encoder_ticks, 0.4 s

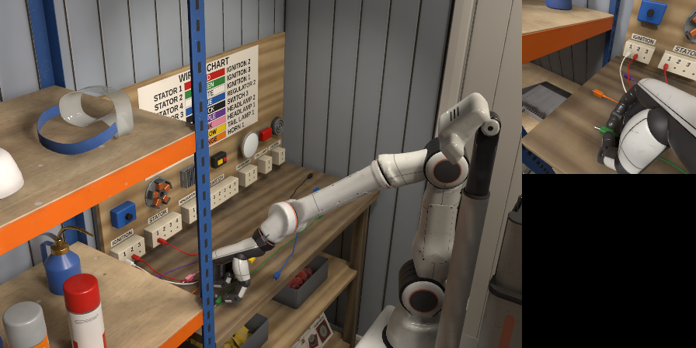R joints -23 -8 131 33 20 -15, 499 287 0, -7 42 -91, 99 16 0, 0, tips 24 52 154, 26 80 156, 9 61 96, -14 57 86, -30 57 77. Torso joints 277. Base. Camera -291 1284 1011, 50 -74 -45, -83 -56 1
1787,1963,3539,2420,2279,1877,0,24,52,154,26,80,156,9,61,96,-14,57,86,-30,57,77,277,0,0,2048

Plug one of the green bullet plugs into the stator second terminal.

1753,1942,3539,2328,2280,1992,0,27,72,144,29,61,146,9,62,90,-14,58,82,-30,58,74,277,0,0,2048
